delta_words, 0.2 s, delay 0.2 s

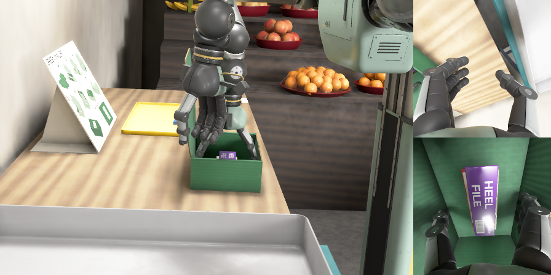R 72 486 1544, 0 100 0, 100 0 -2, 126, tips 0 -75 145, 23 73 147, 0 73 147, -23 73 147. L -10 329 1201, -13 99 -2, -58 -9 -81, 50, tips 0 35 145, 23 -33 146, 0 -33 147, -23 -33 146. Base. Camera 1309, 1 27 96, 100 -4 0

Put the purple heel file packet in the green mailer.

R right 6 up 56 away 5 cw 1t500500500i500501500m500500500r500500500 L tipaway 0 close 1t500500500i500499500m500501500r500500500 B500500500
